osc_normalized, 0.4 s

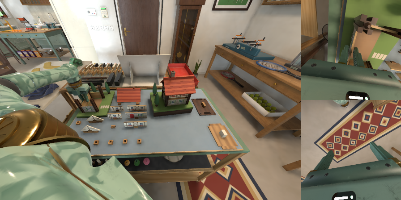R 230 -489 244, 1 -1 -100, 95 33 0, 110. L 252 722 76, -1 0 -100, 67 -74 0, 16. Base. Head 39 42. Camera 139 53 538, 58 47 -67, 63 -77 0

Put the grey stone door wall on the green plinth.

[0.000, 0.000, 0.000, 0.000, 0.000, 0.000, -1.00, 0.002, 0.001, 0.052, 0.000, 0.000, 0.000, 0.71, 0.000, 0.000, 0.000, 0.000, 0.000]
